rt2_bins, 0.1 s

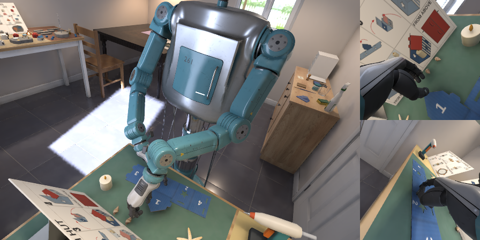R 362 35 -2, 9 18 -98, 14 97 19, 0, tips 33 78 94, 29 110 121, 5 40 64. L 508 118 68, -21 8 -98, -98 5 21, 25, tips 15 -27 124, 24 -67 125, 6 -67 125. Base. Camera 749 344 687, -69 -41 -59, -59 79 14

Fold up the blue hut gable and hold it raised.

0 128 128 128 128 128 128 255 128 128 128 128 128 128 128 128 128 129 129 126 119 136 135 190 128 128 128 128 128 128 128 128 128 128 128 128
